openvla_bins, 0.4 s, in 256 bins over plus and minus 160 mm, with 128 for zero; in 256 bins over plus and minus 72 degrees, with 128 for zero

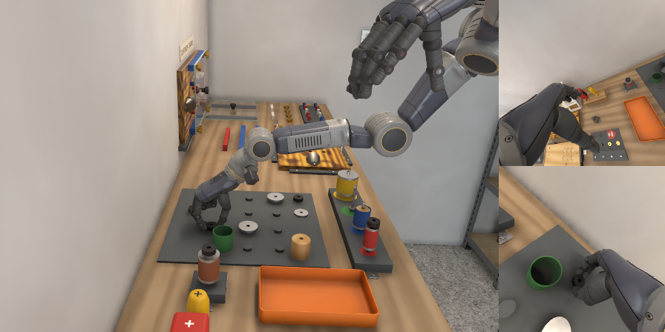R -94 143 1032, -4 91 41, -100 0 -9, 21, tips 15 28 124, 24 64 125, 7 63 125, -10 40 59, -21 40 54. L 189 -104 529, -3 91 41, 97 -7 23, 96, tips 15 12 123, 21 -106 124, 4 -106 125, -13 -107 122, -28 -104 102. Base. Camera 574, 4 -91 -41

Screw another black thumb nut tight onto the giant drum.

130 98 115 128 126 127 15 128 128 128 128 128 128 128 128 128 127 129 126 128 129 127 128 128 128 128 128 128 255 128 128 128 128 128 128 128 128 128 128 128 128 128 128 128 128 128 128
